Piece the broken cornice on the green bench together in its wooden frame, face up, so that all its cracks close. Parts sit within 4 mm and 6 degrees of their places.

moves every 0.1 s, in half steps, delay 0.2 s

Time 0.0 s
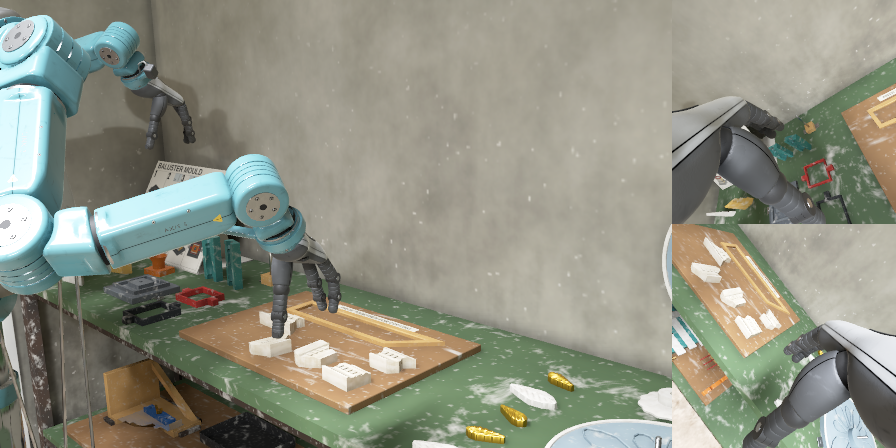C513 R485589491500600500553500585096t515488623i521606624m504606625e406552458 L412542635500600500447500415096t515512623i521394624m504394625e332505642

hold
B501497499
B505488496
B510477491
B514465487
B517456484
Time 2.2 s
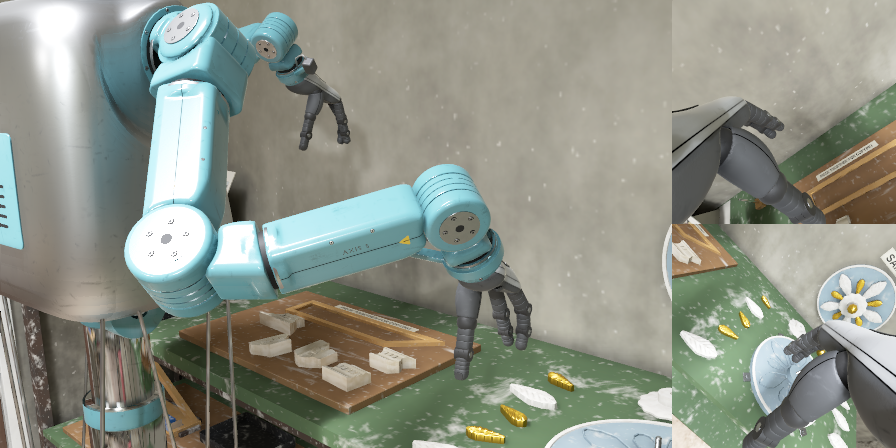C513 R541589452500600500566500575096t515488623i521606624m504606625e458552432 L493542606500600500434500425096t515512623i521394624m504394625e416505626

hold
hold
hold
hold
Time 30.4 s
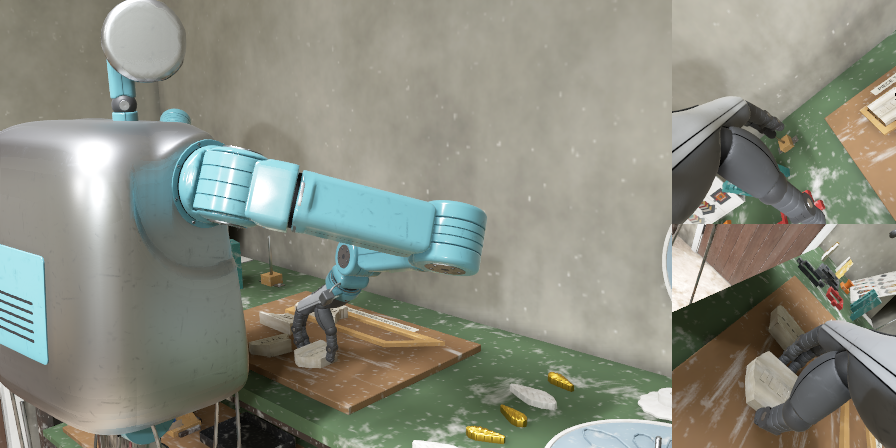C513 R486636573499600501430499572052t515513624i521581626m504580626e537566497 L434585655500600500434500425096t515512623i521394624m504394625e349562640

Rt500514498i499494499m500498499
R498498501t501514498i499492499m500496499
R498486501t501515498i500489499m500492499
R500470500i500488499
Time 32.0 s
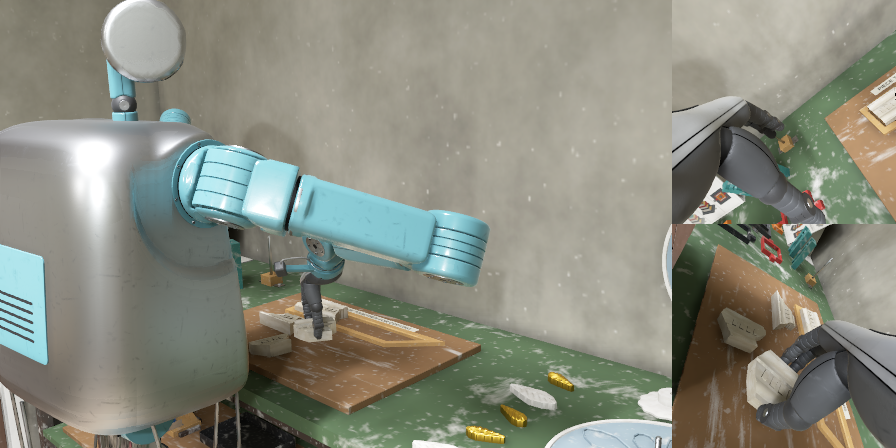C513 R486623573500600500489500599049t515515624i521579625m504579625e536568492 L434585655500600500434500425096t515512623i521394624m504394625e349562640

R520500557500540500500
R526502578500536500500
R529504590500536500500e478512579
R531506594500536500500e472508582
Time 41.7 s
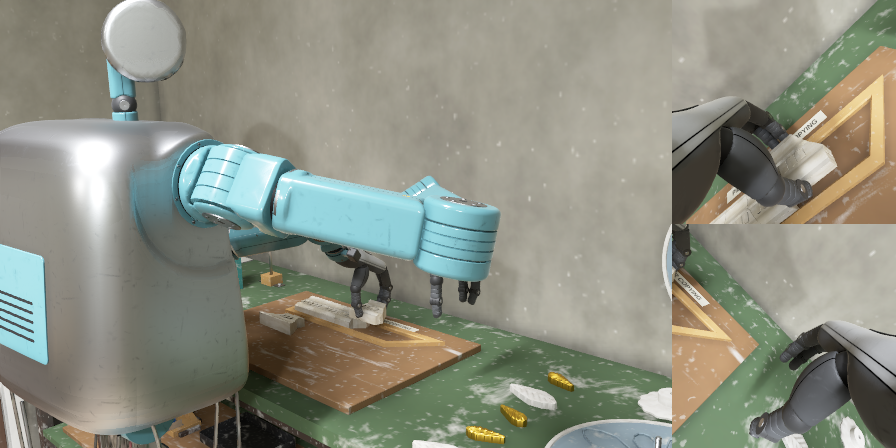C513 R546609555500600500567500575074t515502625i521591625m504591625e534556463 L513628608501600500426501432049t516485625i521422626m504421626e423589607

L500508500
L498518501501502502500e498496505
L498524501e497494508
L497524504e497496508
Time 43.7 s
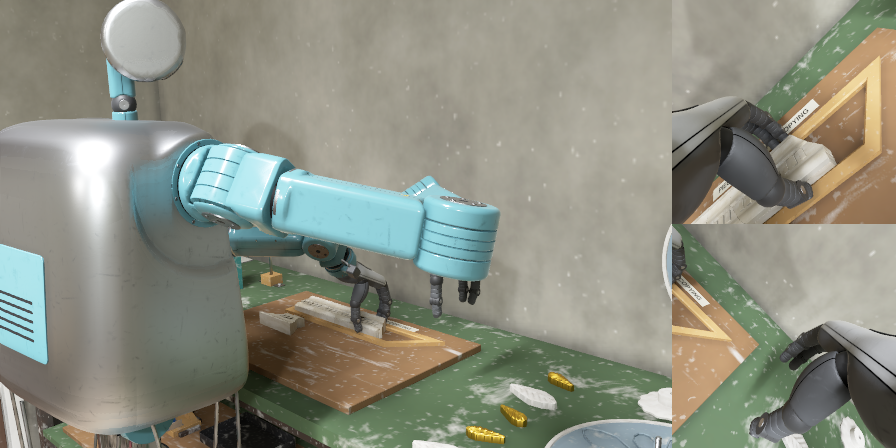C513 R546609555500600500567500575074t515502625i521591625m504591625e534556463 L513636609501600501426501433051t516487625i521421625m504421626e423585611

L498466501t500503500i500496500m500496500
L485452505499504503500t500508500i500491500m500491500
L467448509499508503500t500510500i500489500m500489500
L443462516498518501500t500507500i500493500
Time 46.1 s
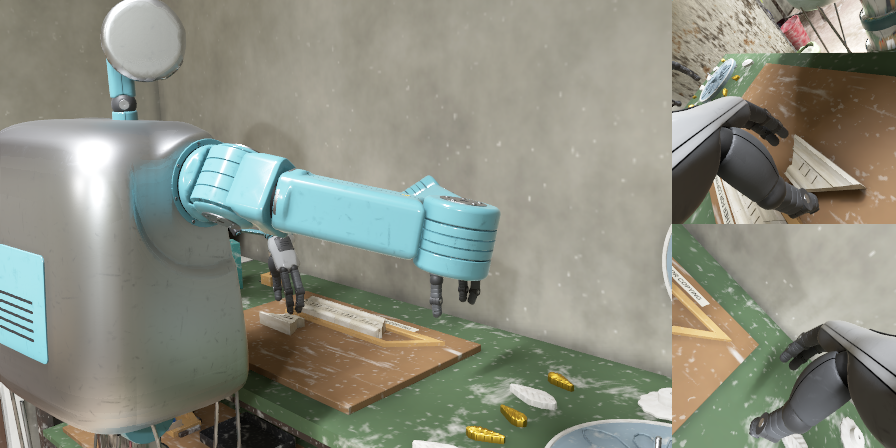C513 R546609555500600500567500575074t515502625i521591625m504591625e534556463 L469627621500600500469500595075t516498625i522409626m504408626e395572638

L500500500503602501500
L501500502503590501500
L500502500503572501500
L498502501502550499500
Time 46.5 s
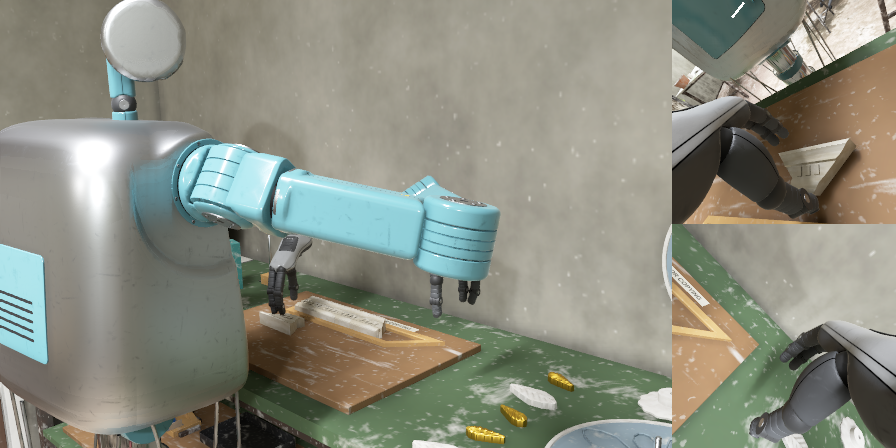C513 R546609555500600500567500575074t515502625i521591625m504591625e534556463 L469627620500600499541501591075t516498625i522409626m504408626e415566630

L500500500502532499500
L500500500501516502500
hold
hold
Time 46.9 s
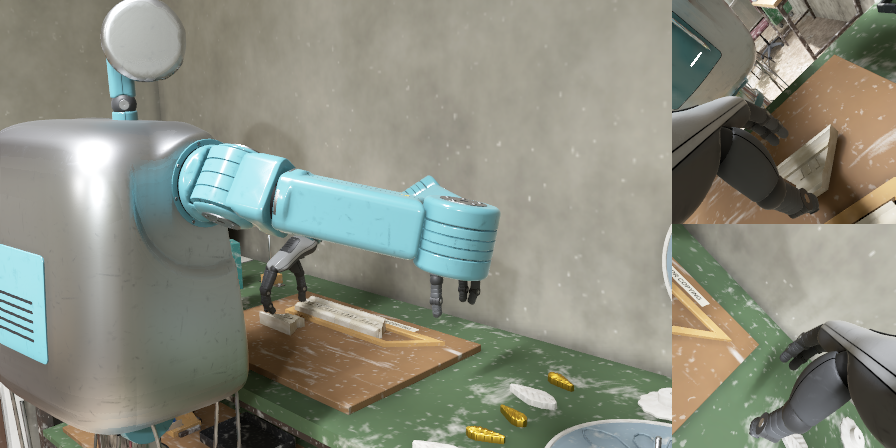C513 R546609555500600500567500575074t515502625i521591625m504591625e534556463 L469627620500600500574500568075t516498625i522409626m504408626e422565625

hold
L500512500t500497500i500502500m500503500
L500526500m500501499
L500536500t500499500m500501500
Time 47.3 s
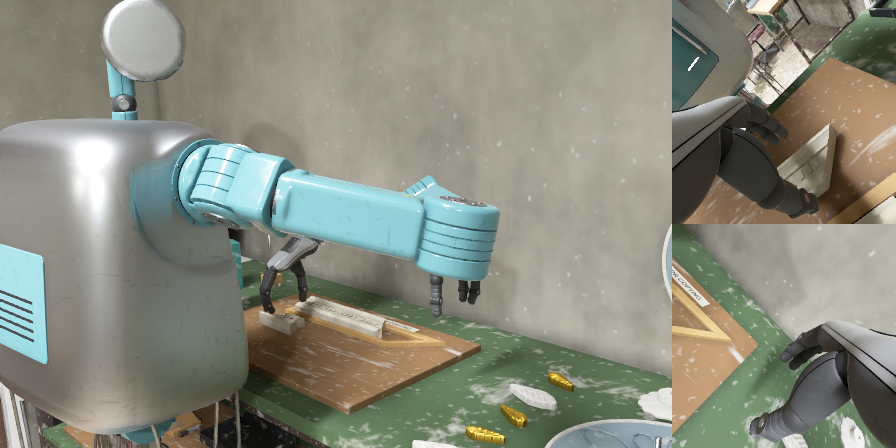C513 R546609555500600500567500575074t515502625i521591625m504591625e534556463 L469627620499600500575501566075t516498625i522409626m504408626e423565624

L500538500t499495500i500505500m500505500
L500530500t499489500i500510500m500511500
L500520500t500489500i500511500m500512500
Lt500490500i500510500m500510500
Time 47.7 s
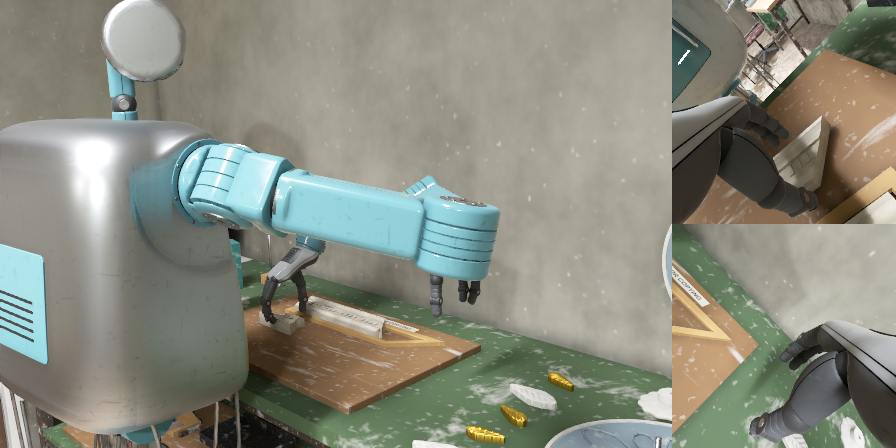C513 R546609555500600500567500575074t515502625i521591625m504591625e534556463 L469634620499600499575501566069t515495625i522412626m504411626e425568622

Lt500502500i500505500
Lt500497499i499502499m500501499
Lt501489499i499505499m500501499
Lt501482498i500507499m500502499
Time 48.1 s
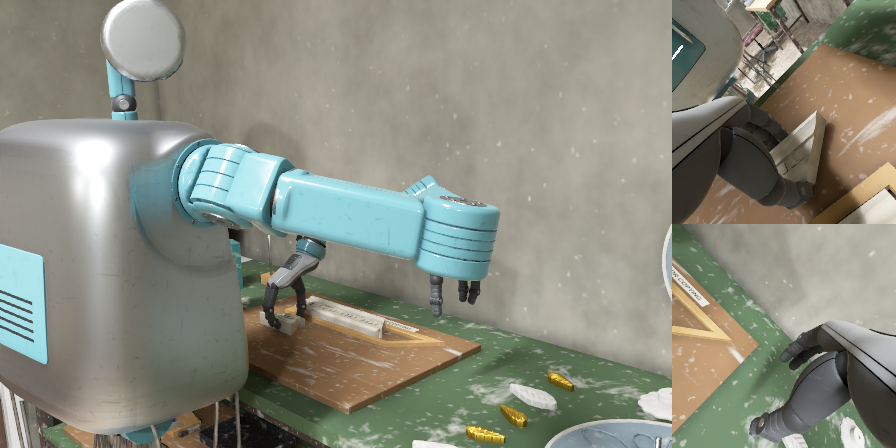C513 R546609555500600500567500575074t515502625i521591625m504591625e534556463 L469636620499600500575501566051t515488625i522422626m504422626e425569621

L500490500498500501500t501484498i500508499m500504499
L500478500t501483498i500511499m500507499
L500470500
L500468500500498500500e496482515
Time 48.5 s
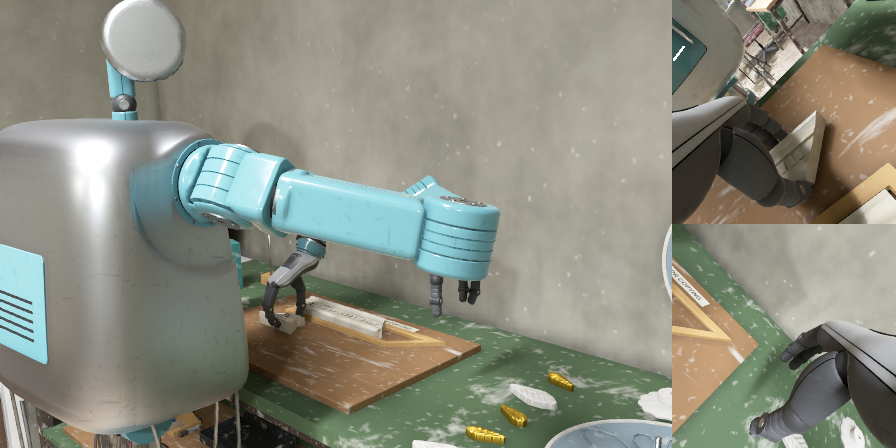C513 R546609555500600500567500575074t515502625i521591625m504591625e534556463 L469635620499600499575501566049t515486624i521422625m504421625e425569621

L500470500500490500500e492484517
L500474500500480500500e486488518
L500484500498462501500e477498522
L498494501498442501500e461508530
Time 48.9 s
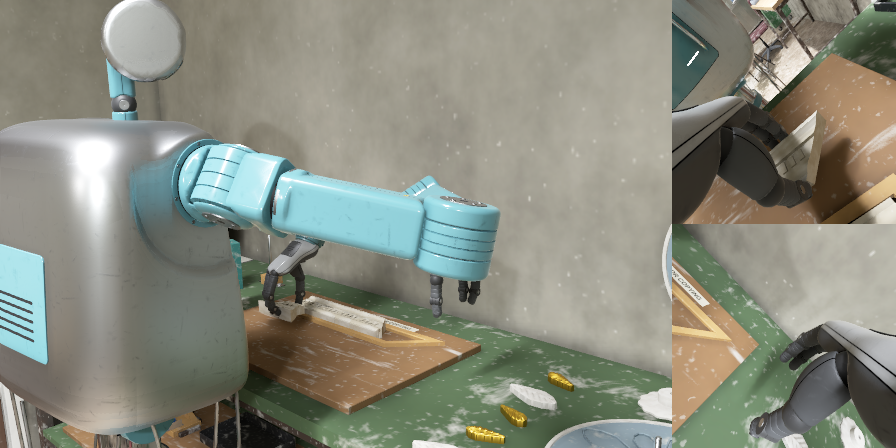C513 R546609555500600500567500575074t515502625i521591625m504591625e534556463 L469628620499600499572501569049t515486624i521422626m504422625e424566624

L500500500500420500500
L500500500500402500500
L498500501500392500500e397520549
L498500501500390500500
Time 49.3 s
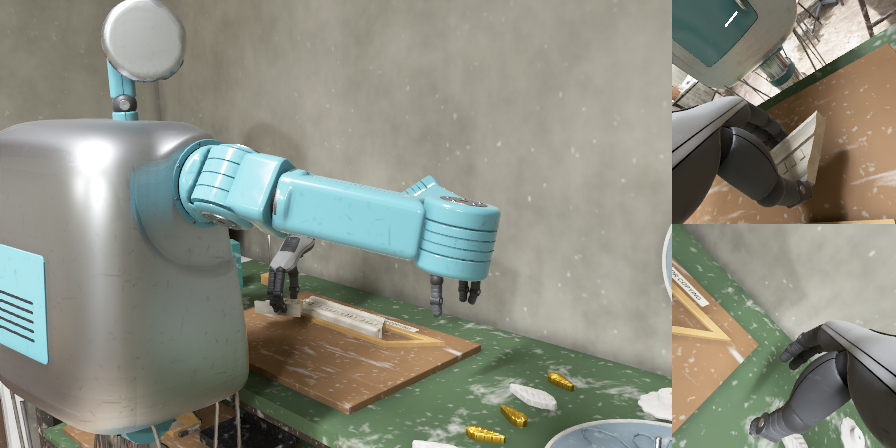C513 R546609555500600500567500575074t515502625i521591625m504591625e534556463 L469627620500600499532501595049t515486624i521422626m504422625e415567630

L500500500499390498500
L500500500499392498500e396504527
L500498500499398498500
L499500498499402498500
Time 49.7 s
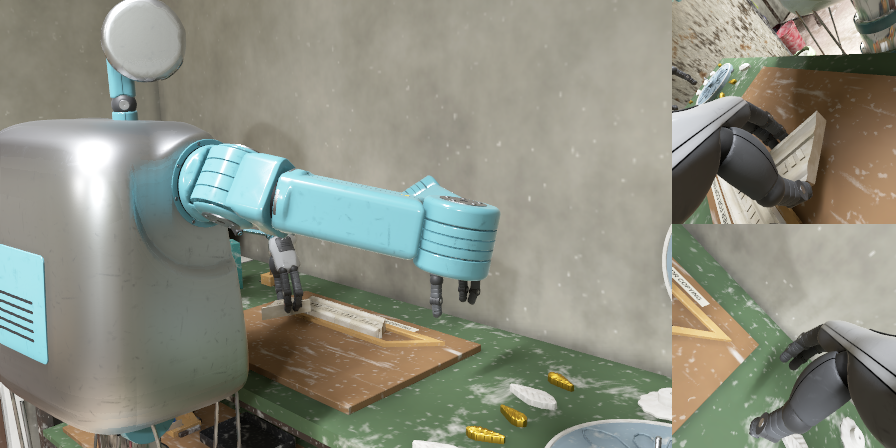C513 R546609555500600500567500575074t515502625i521591625m504591625e534556463 L469627620500600500454501589049t515486624i521422626m504422625e394571639

L499500498499408498500
L499498498497414499500
L510498493497428499500
L527498487499446498500
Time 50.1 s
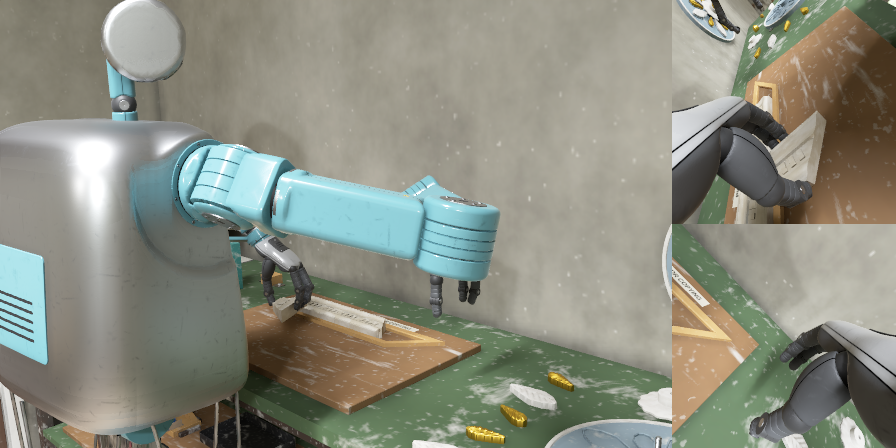C513 R546609555500600500567500575074t515502625i521591625m504591625e534556463 L469627620501600500408501539049t515486624i521422626m504422625e378570642

L552496480500456500500
L572494470500460500500
L585494464500460500500
L590496462500460500500t500483497
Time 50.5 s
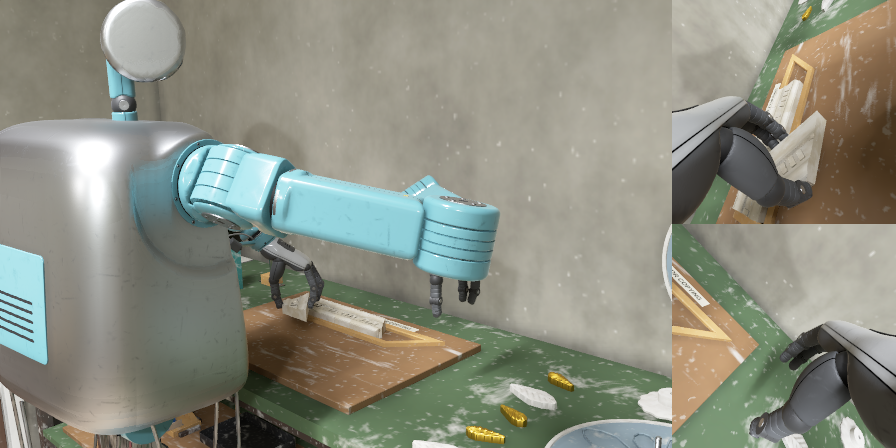C513 R546609555500600500567500575074t515502625i521591625m504591625e534556463 L476627617501600500400501500049t515486624i521422626m504422625e380573640

L592498461500460500500
L592500461502460499500e604512444
L590502462502460499500e603506438
L590504462502462499500e601502428
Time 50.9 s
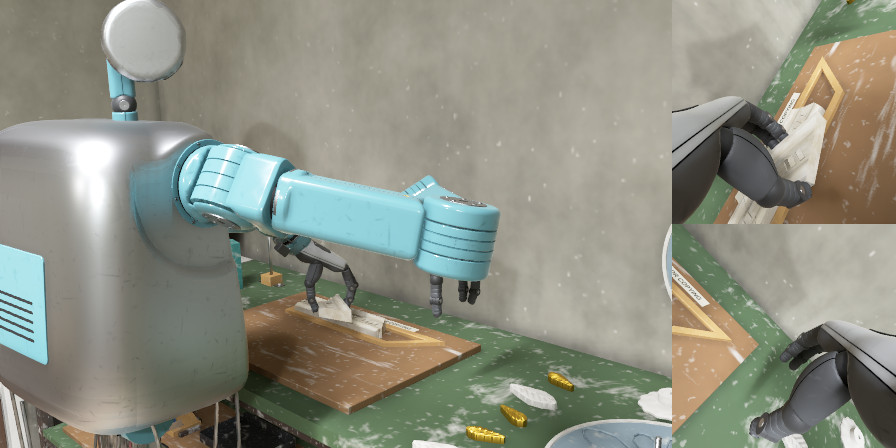C513 R546609555500600500567500575074t515502625i521591625m504591625e534556463 L495626609501600500404501472049t515486624i521422626m504422625e401579632

L589508460500462500500e599492420
L588506461500460500500e598468418
L571506468500466500500e583458428
L552504480502472499500e559466439
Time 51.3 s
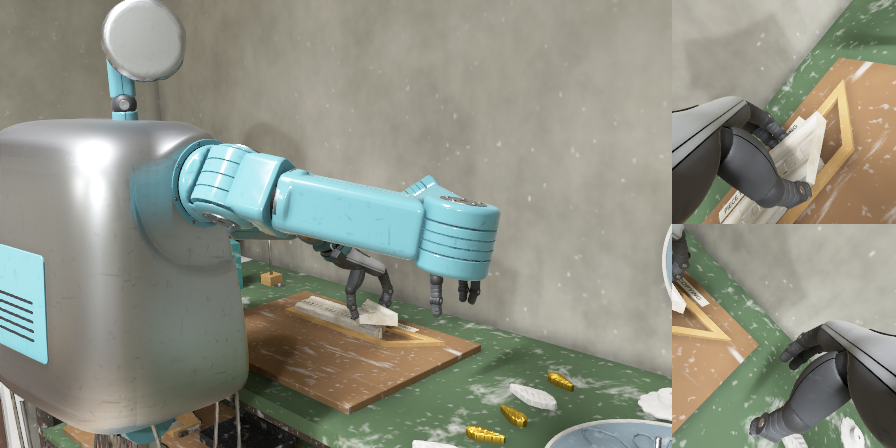C513 R546609555500600500567500574074t515502625i521591625m504591625e534556463 L514627601501600500416501446049t515486624i521422626m504422625e422579617

L529502491502484499500
L512500497
hold
hold
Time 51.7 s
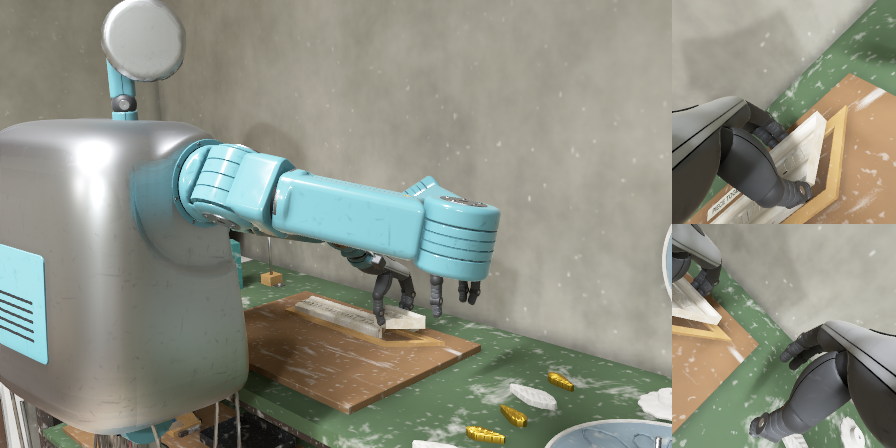C513 R546609555500600500567500575074t515502625i521591625m504591625e534556463 L524628597501600501426501432049t515486624i521422626m504422625e436573604

L498510501499498498500
L499520503
L497526504497498499500
L497524504
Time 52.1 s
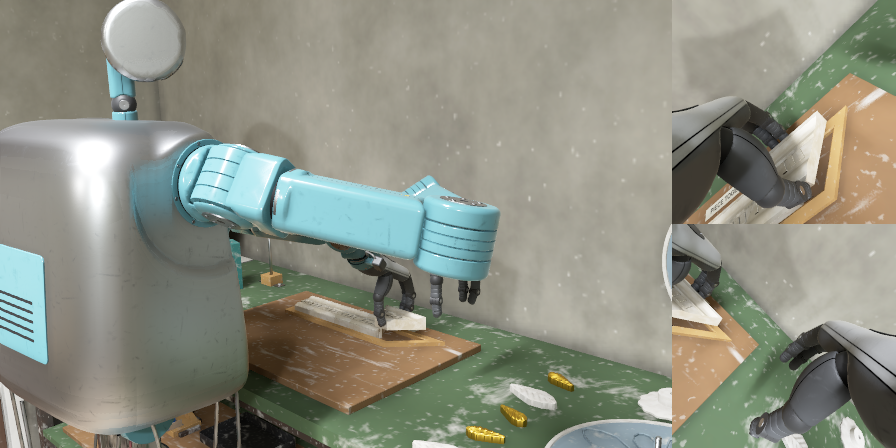C513 R546609555500600500567500575074t515502625i521591625m504591625e534556463 L524629597502600501427502432049t515486624i521422626m504422625e436573604

L497522504499500498500
L498516501499500498500
L500510500
L500506500
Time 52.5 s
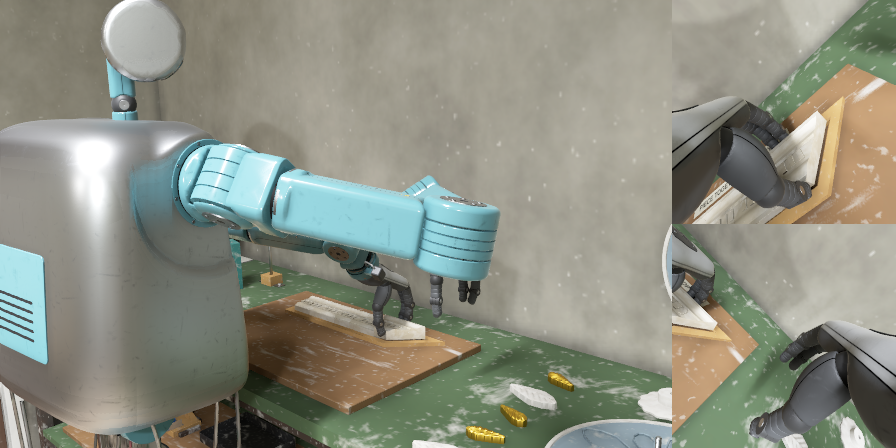C513 R546609555500600500567500575074t515502625i521591625m504591625e534556463 L523634597502600500427502432049t515486624i521422626m504422625e435576603

L500504500
hold
L500502500
hold
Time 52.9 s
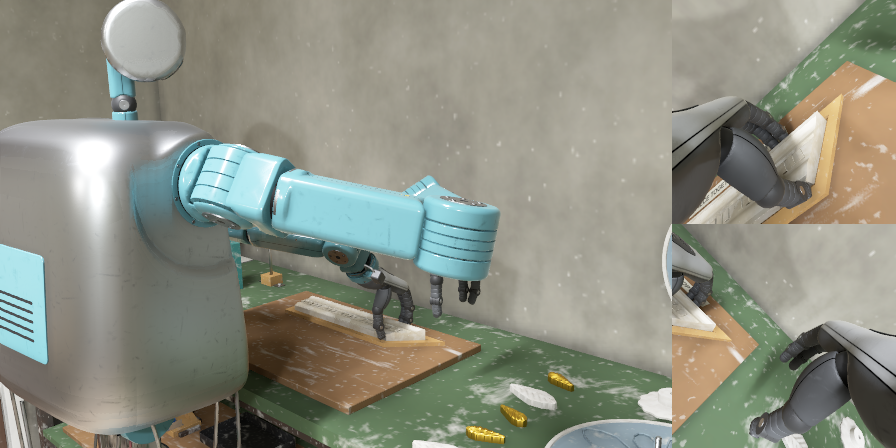C513 R546609555500600500567500575074t515502625i521591625m504591625e534556463 L523636598503600500427502432049t515486624i521422626m504422625e434577603

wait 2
Lt501492499i500506499m500503499
L500502500t501500500i500501500m500501500
Lt500501500i500499500m500499500
L500498500
L500486500501500502500t500501500i500499500m500498500
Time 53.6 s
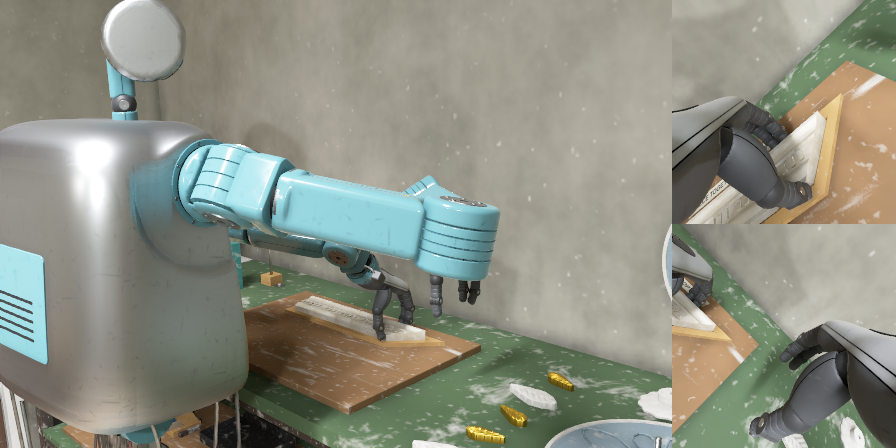C513 R546609555500600500567500575074t515502625i521591625m504591625e534556463 L523636598503600500427502432051t515487624i521422626m504422625e434577603

L499468498502500504500m500499500
L496446495500500504500t500505500i500493500m500493500
L490432489t500510500i500488500m500489500e506460526
L478430477e503454534
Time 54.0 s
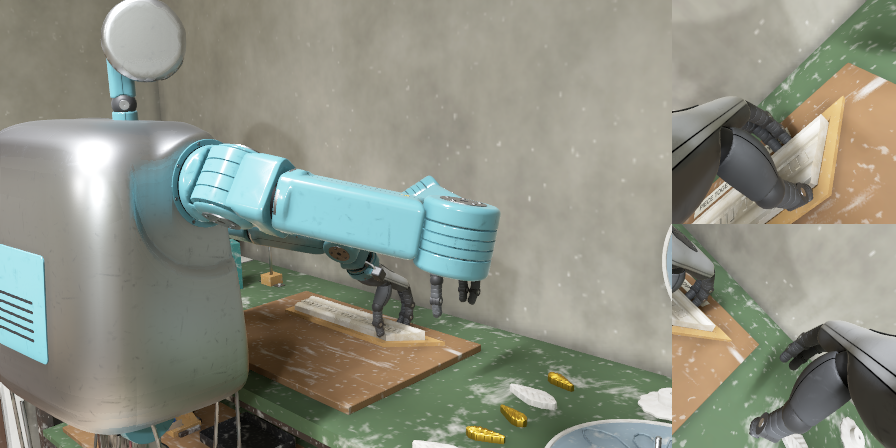C513 R546609555500600500567500575074t515502625i521591625m504591625e534556463 L523633597501600500427501432054t515489624i521421626m504420626e435575603

L468432464501500502500t500505500e498464529
L462438458e497476521
L461442454e499472516
L467456463e499466516
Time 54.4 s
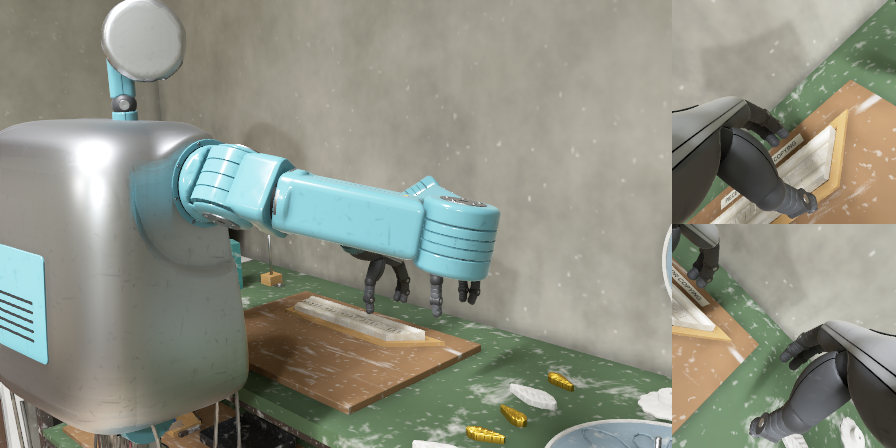C513 R546609555500600500567500575074t515502625i521591625m504591625e534556463 L519618593500600500427500431074t515498624i522409626m504409626e435568609

L476470474e502474508
L489486485
hold
hold
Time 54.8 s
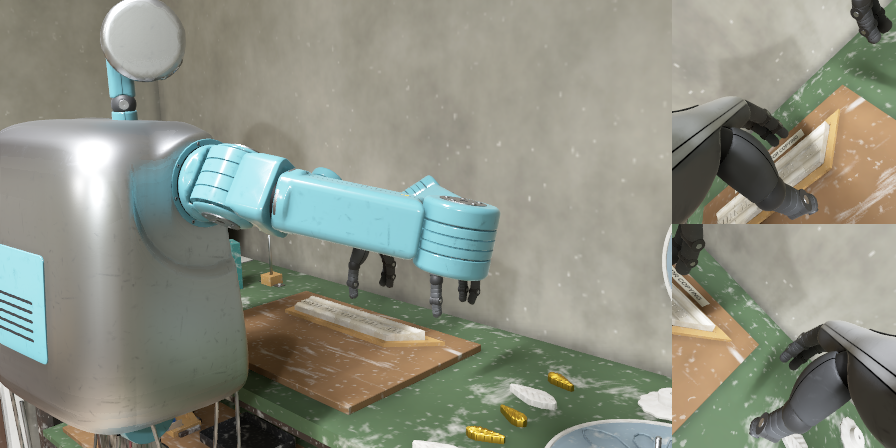C513 R546609555500600500567500575074t515502625i521591625m504591625e534556463 L512609585500600500427500431075t515498624i522409626m504409626e435562612

L500500500
hold
hold
hold
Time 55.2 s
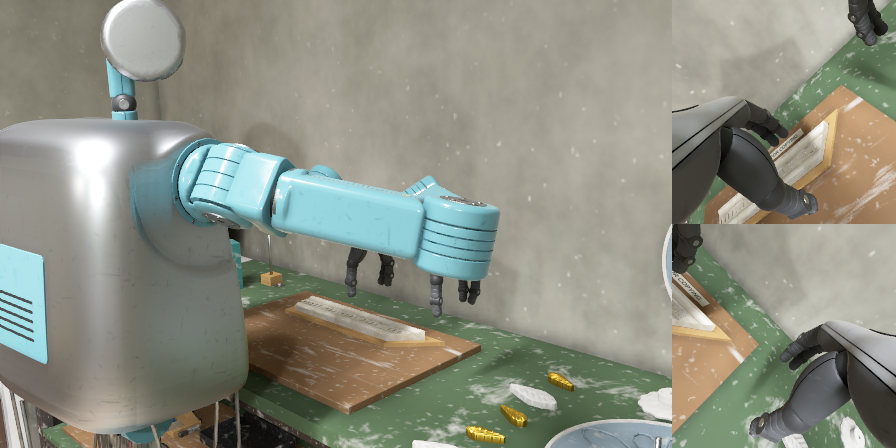C513 R546609555500600500567500575074t515502625i521591625m504591625e534556463 L512608584500600500427500431075t515498624i522409626m504409626e435562612

hold
hold
hold
hold
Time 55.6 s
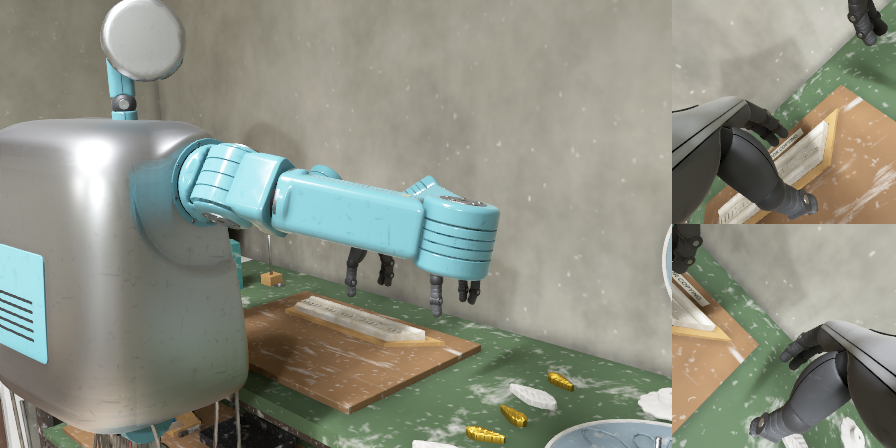C513 R546609555500600500567500575074t515502625i521591625m504591625e534556463 L512608584500600500427500431075t515498624i522409626m504409626e435562612

done
